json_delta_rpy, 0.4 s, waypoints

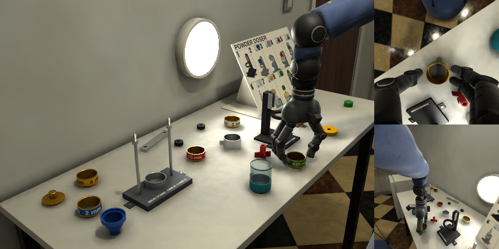R 569 -354 38, 0 0 -100, 47 88 0, 64, tips 0 -44 176, 15 43 178, -15 43 178. Base. Camera -2 564 604, 69 -60 -41, -66 -75 -2

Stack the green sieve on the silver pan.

{"arm": {"position": {"x": 0.0, "y": -0.1, "z": -4.8}, "rotation": {"roll": 0.0, "pitch": -0.1, "yaw": 0.0}, "grip": 0.31, "thumb": {"thumb_x": 0.0, "thumb_y": 12.6, "thumb_z": -1.3}, "index": {"index_x": 0.0, "index_y": -10.7, "index_z": -0.8}, "middle": {"middle_x": 0.0, "middle_y": -10.4, "middle_z": -0.8}}, "base": {"forward": 0.0, "left": 0.1, "turn_left": 0.0}}
